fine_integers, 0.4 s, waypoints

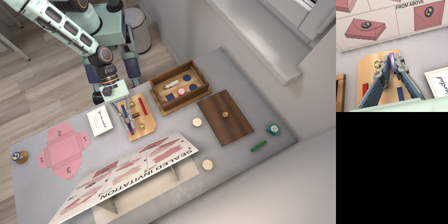R 545 179 51, 72 16 -68, 31 -95 10, 11. Base. Camera 810 380 748, -39 -5 -92, 10 99 -9
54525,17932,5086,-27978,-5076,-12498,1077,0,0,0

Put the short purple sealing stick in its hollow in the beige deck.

54497,17677,4899,-28002,-5085,-12476,0,0,-1,0
